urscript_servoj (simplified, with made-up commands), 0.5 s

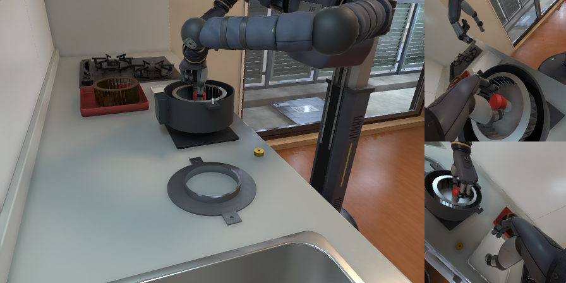R joints 118 50 -107 139 -112 72 -97, 417 -125 206, 0 0 -100, 98 21 0, 46, tips 15 16 124, 24 77 125, 7 77 125, -10 40 66, -22 39 60. L joints 90 39 -96 88 123 -64 -63, 519 99 121, 0 -1 -100, 21 98 -1, 30, tips 15 -24 124, 24 -69 125, 6 -69 125, -10 -43 56, -22 -42 51. Torso joints 694. Base. Camera 785 979 454, -29 -83 -47, -95 32 2
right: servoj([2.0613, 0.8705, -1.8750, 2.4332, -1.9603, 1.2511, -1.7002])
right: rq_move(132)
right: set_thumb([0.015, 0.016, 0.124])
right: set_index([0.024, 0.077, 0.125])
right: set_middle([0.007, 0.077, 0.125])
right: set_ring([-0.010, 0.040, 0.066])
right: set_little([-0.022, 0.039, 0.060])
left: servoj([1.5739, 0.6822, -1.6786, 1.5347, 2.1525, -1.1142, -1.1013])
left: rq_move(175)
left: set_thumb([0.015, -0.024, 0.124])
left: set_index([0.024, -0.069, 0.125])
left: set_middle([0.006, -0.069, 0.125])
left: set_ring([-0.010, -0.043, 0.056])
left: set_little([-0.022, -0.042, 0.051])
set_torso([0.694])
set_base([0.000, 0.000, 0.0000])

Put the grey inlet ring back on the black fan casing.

right: servoj([2.0536, 0.8687, -1.8806, 2.4379, -1.9754, 1.2504, -1.6908])
right: set_index([0.024, 0.078, 0.125])
right: set_little([-0.021, 0.039, 0.059])
left: servoj([1.5325, 0.4723, -1.6200, 1.2427, 2.2040, -1.5651, -1.6876])
left: rq_move(217)
left: set_thumb([0.017, -0.056, 0.112])
left: set_index([0.022, -0.052, 0.120])
left: set_middle([0.006, -0.054, 0.119])
left: set_ring([-0.011, -0.043, 0.056])
set_torso([0.698])
set_base([0.000, 0.000, -0.0002])
